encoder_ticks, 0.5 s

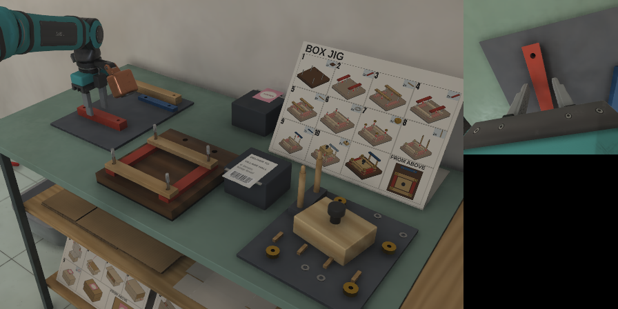R joints -18 12 97 0 71 115, 730 214 48, 0 0 -100, 99 -12 0, 45. Base. Camera -252 -759 730, 74 40 -54, 47 -88 -1
1846,2183,3156,2047,2850,3354,45,0,0,2048

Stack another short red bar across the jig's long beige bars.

1847,2187,3167,2047,2835,3354,45,0,0,2048
